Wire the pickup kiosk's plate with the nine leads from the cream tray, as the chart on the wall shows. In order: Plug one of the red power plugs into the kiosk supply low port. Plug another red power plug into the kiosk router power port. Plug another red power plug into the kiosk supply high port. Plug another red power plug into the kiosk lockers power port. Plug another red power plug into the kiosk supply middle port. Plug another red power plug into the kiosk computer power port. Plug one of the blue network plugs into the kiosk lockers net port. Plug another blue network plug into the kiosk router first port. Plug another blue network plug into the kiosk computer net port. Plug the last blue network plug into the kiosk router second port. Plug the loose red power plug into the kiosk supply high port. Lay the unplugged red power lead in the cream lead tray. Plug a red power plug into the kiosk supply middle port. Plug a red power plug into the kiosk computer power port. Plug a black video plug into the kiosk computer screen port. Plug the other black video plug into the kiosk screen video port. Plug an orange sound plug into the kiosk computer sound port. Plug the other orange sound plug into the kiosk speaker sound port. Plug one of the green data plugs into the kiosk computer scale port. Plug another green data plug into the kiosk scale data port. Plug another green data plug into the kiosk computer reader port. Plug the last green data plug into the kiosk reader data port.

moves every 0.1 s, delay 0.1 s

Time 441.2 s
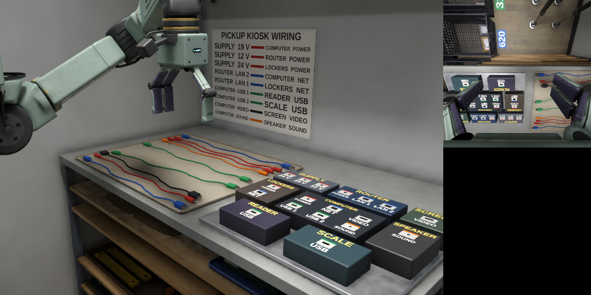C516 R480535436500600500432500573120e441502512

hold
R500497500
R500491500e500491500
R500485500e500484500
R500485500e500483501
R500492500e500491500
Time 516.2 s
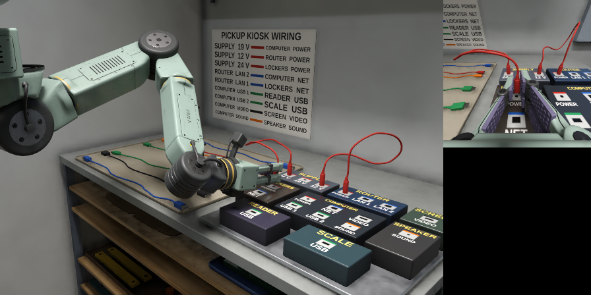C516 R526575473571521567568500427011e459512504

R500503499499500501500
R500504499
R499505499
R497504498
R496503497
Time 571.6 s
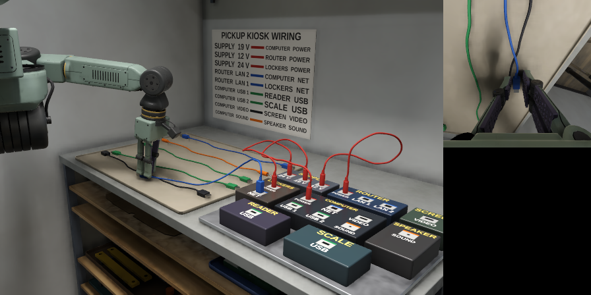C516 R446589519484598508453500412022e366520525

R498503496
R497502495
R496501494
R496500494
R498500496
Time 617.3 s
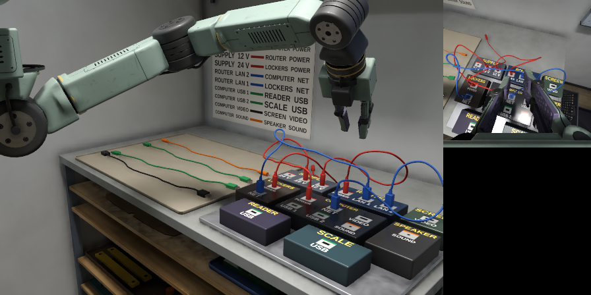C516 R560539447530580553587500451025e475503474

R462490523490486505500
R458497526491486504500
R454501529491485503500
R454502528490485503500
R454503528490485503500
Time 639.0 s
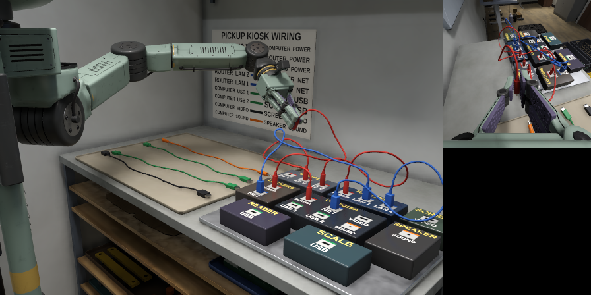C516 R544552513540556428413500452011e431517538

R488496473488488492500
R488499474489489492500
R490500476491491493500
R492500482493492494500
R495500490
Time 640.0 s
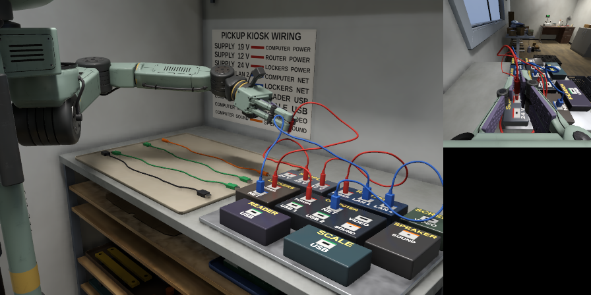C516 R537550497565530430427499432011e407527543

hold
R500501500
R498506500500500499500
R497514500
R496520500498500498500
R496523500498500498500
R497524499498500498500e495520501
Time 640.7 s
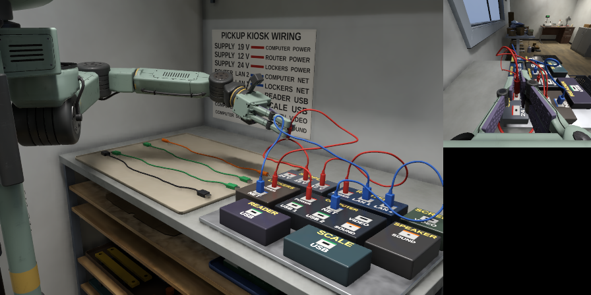C516 R536555497565529430427500432011e406532543

R499522499498500498500e499517501
R501520499498500498500
R503519499498500499500
R504515498498500499500
R504514498499500499500
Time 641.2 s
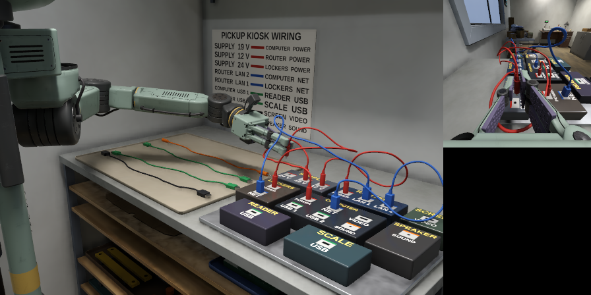C516 R536566497566523429427500432011e405543543

R505510499
R505506500
hold
hold
hold
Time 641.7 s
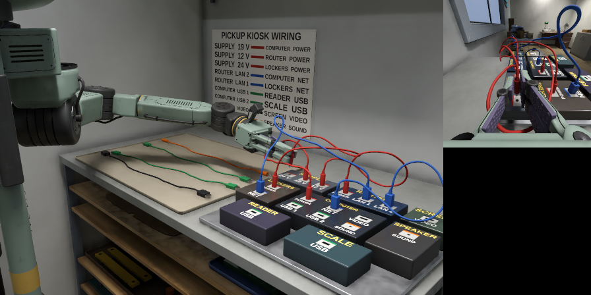C516 R538571496566522429427500432011e407547543

R500503499
R500507499
R500509499
R500509500
R501507500
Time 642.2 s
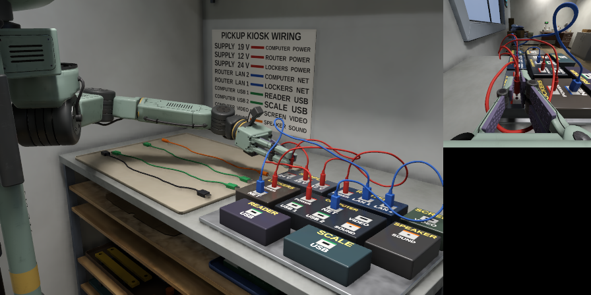C516 R538573496567522429427500432011e407549543

R501504499
R501503499
R500503500
R500503501
R500504501
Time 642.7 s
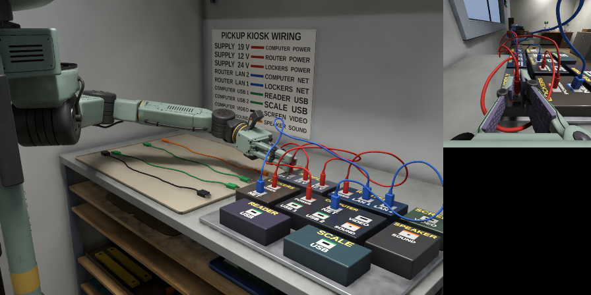C516 R538576496566522429427500432011e408550543

R498504503
R497503504501500501500
R497503504
hold
R498503504
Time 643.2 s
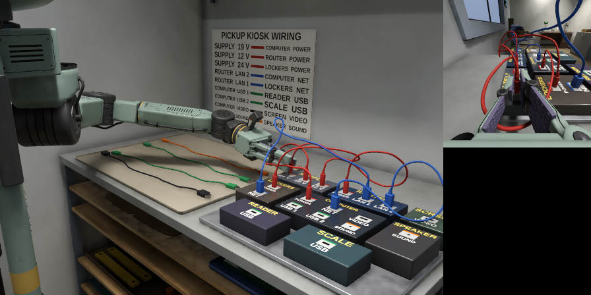C516 R538576496566522428427500432011e408551543

hold
hold
hold
R499505502
R499507502
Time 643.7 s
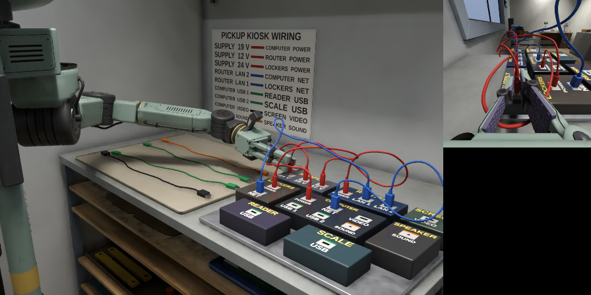C516 R538576496566522428427500432011e407551543

R499507502502500502500
R499508502
R500509502
R500510502502499502500
R500511501
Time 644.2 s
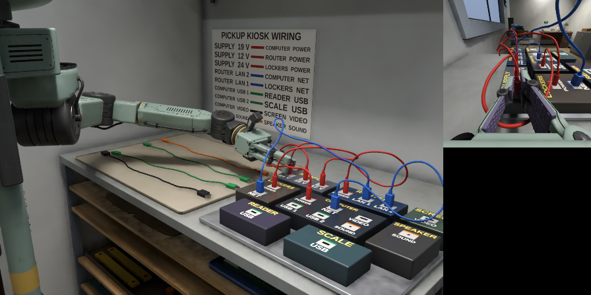C516 R538577496566522429427500432011e408551543

R500510501502500502500
hold
hold
R500506501501500501500
R500503501500500500500
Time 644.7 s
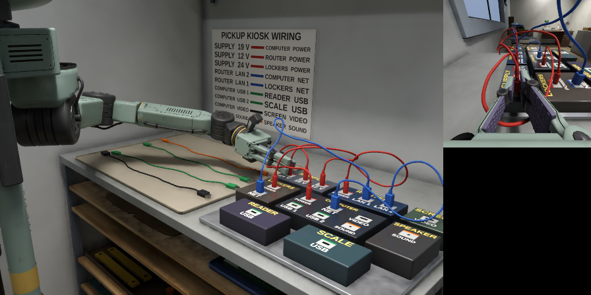C516 R538578496567523429427500432011e408551543

R500501501499500500500
R500499501
hold
hold
hold
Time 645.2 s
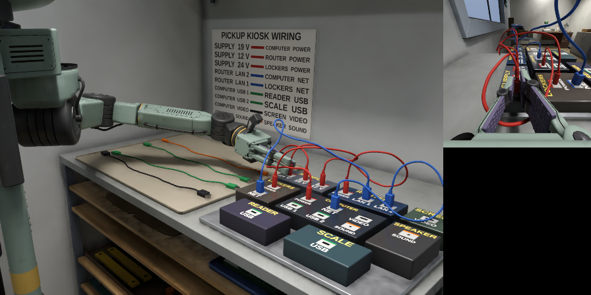C516 R538578497566522429427500432011e407552543

hold
R500500501
R501501500500500500511
hold
hold
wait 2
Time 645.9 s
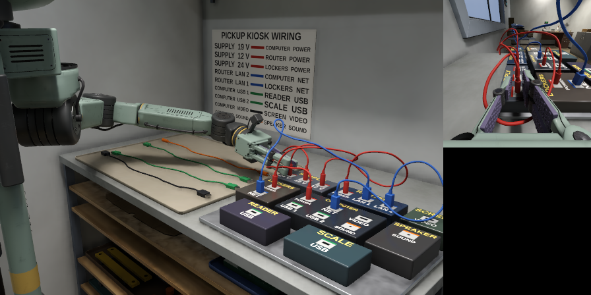C516 R538578497566522429427500432022e408552543

hold
R499500500
R496497503502500501500
R493492507504500503500
R491487511507500506500
R490483512509500508500
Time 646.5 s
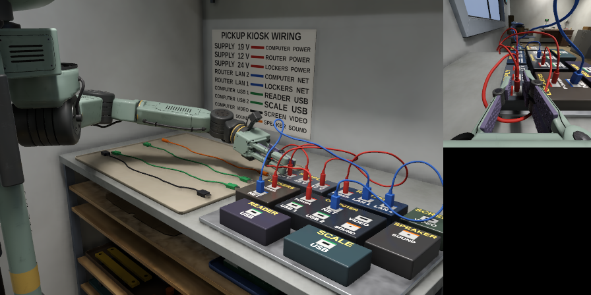C516 R536576498566525429427500432022e406548543

R489478513511500510500e498438498
R488475512512500511500e499435494
R488475513513500512500e500435489
R487477514514499513500e501438485
R486485516514498513500e500455486
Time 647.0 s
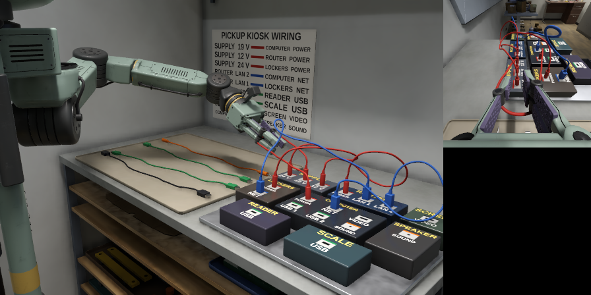C516 R530565504559550437427500432022e405518541

R485489519514498513500e499467488
R483492523514497513500e498476490
R481493527514497514500e497481491
R478493531514496514500e497484492
R478492533514495513500e496487494
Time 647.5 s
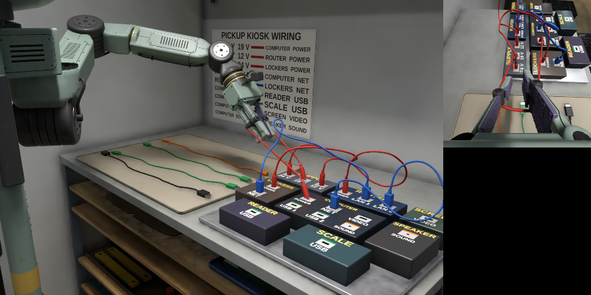C516 R524561509545577454429499429021e407501535

R480493523512494512500e498488494
R487500512511492512503e502488494
R491503507508489510500e503489494
R492504504506486508505e502492495
R493506501505483507500e502497498
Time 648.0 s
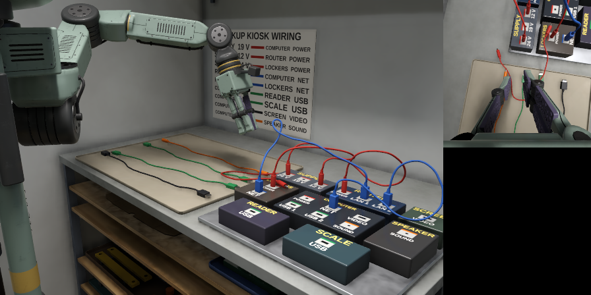C516 R515559521531592476440500420025e405494532

R495506499504483507500e503502501
R495506498503482507500e505505503
R495506499503482507505e506507504
R495506499502482507500e508509505
R495506499502482507504e509511506
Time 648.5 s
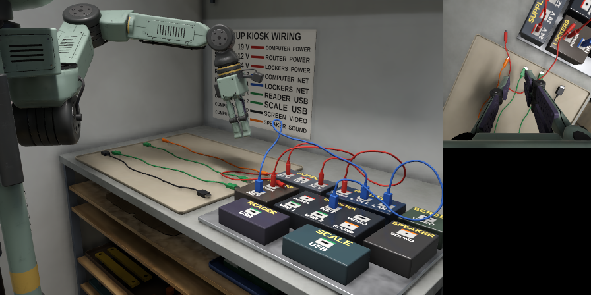C516 R512562520524597492468500405031e407495532

R495506498502482507500e510513507
R495506498501483507500e511516508
R495506498500482507500e512518508
R495506499500482507504e513520508
R495506499500482507500e513522508
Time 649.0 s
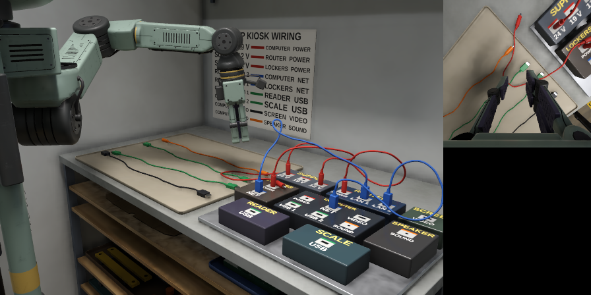C516 R509565520512599500501500400035e412503536

R495506498499482507503e513515505
R495505498499482506500e510503500
R496504497499482505500
R497504497499482504500e506499499
R498503497499482503504e505509503
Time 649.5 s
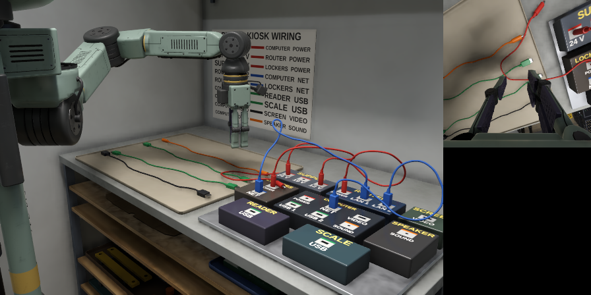C516 R506568518501600501534500406041e418508538

R498503496499481502500
R498503496499481502500
R498502496499481501500
R499502496498481501504e500500500
R498503497498481501500
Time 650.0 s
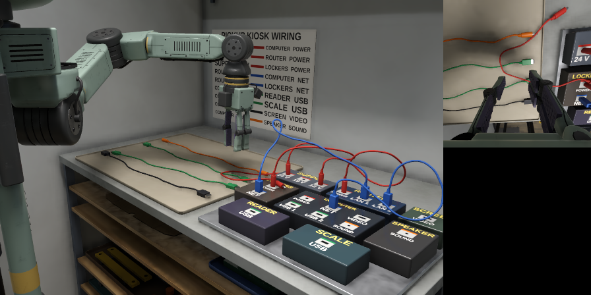C516 R505569516497600498564500423045e419509538

R499503497499481502500
R498502496499481501500
R499502495498481501503
R498503497498481501500e498503501
R499503497498482501500e499514505
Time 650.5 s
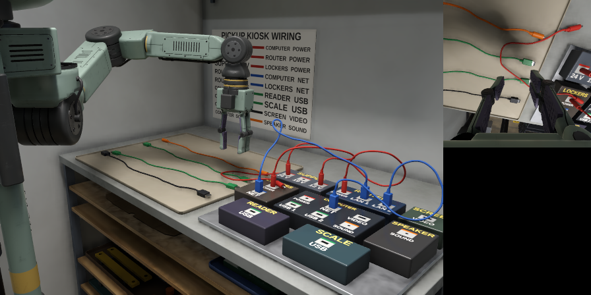C516 R505571514496600494587500451052e418508538

R499502498499489500500
hold
hold
hold
R499501498499492501503
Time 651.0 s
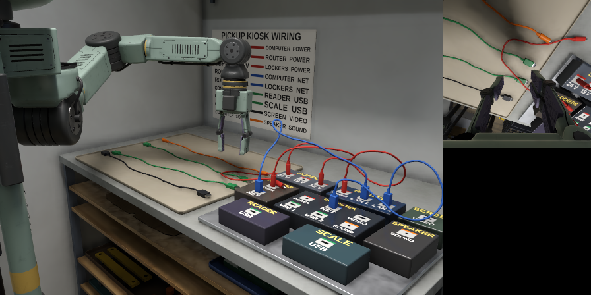C516 R504571514497600492594500466052e418511539

R499502496498484501504
R499502496498481500500
R498502497498481500500
R498502497498481500500e494499500
R499503496498480500504
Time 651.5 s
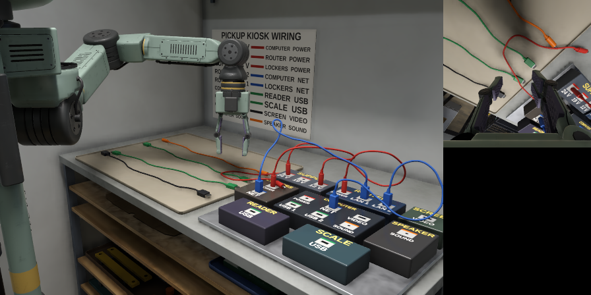C516 R504572512499599489600500490056e416510538

R499503496498481500500
R498502497499481500500
R499502497498481500500
R499503496498481499504e492500500
R499503496498482499500e492511504
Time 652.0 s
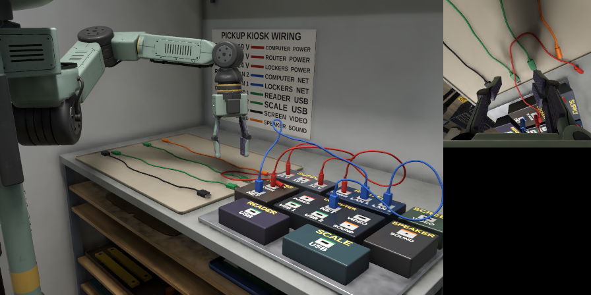C516 R503573510503599486596500527060e413508538

R499502496498481499500e492513505
R499502496498482499500e493506502
R499503497499483499500e494498499
R498502498499485499500
R499501498499488499503
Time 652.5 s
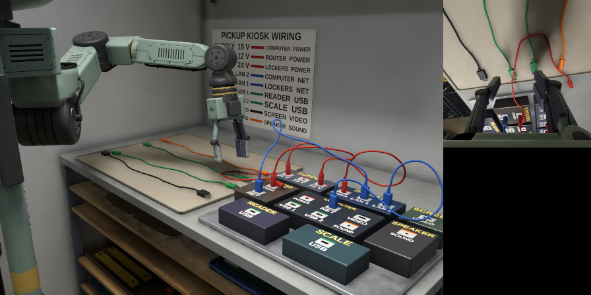C516 R502575508510598486582500557064e409511539

hold
hold
R500500500500500500500
R500500500
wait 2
B496500500
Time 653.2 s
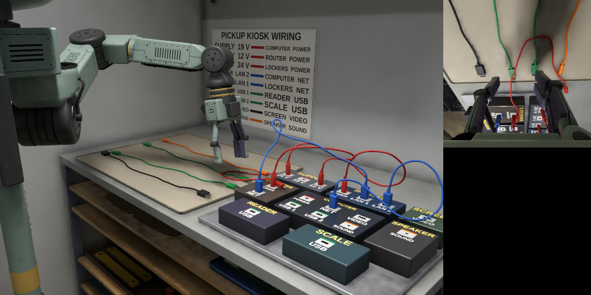C516 R502575508513598486575500566067e407510539

B483501500
B467502500
B455503501
B452503501
B459503501
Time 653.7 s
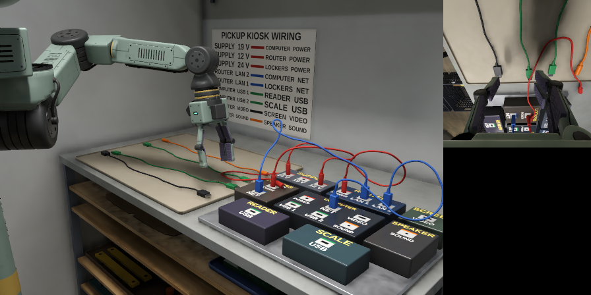C516 R491575499513598486575500566067e398510531

B473502500
hold
hold
hold
hold
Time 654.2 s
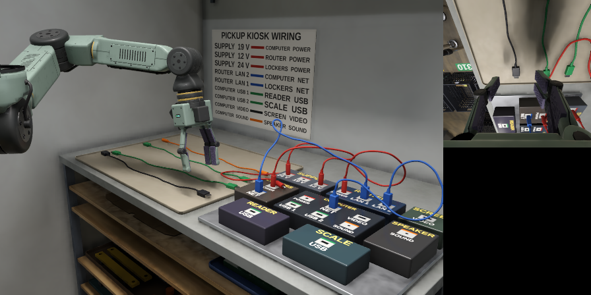C516 R483576493513598486575500566067e388509523

hold
R500500500
hold
hold
R508499500500500500497
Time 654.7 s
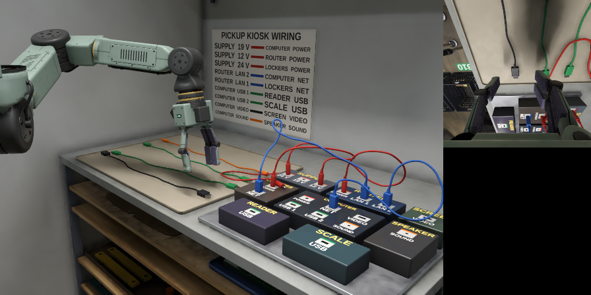C516 R484575493513598486575500566067e388510524

R517497501499499499496
R524496501
R527496502498499499497
R531495502498499498500
R534495502498499498500
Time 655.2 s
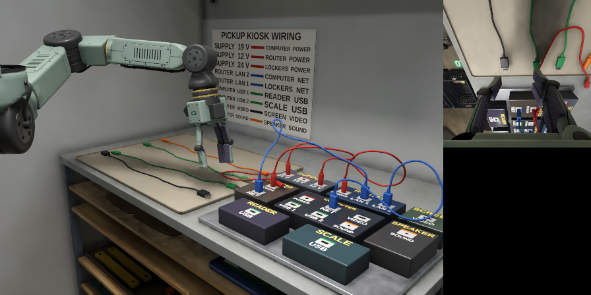C516 R494574494514598484574501567060e396510524

R533495502499499498500
R531495501499499498496
R526496501499499498500
R520497501
R511499501
